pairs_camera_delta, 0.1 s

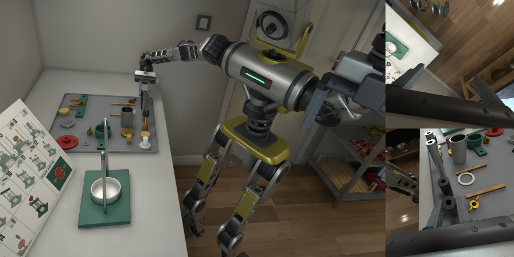R -253 -180 1359, -3 95 -31, -98 -8 -16, 27. L 224 23 388, -17 80 57, 67 52 -53, 110. Base. Camera 739, 17 -80 -57

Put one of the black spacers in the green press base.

R: position x=+1 y=-7 z=-5 rotation rx=+0.1 ry=+0.0 rz=+0.1 grip=-7 | base forward=+0 left=+0 turn_left=+0.0
